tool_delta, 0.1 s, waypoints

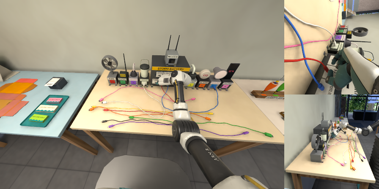R 159 521 603, 4 70 71, -100 0 6, 8, tips 18 31 106, 18 64 108, 6 44 74, -10 40 66, -21 39 60. Base. Camera 582, 0 74 68, 100 1 0

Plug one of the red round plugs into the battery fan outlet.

R506501505500500500499t500501500i500500500m499500500r500500500l500500500 B500500500
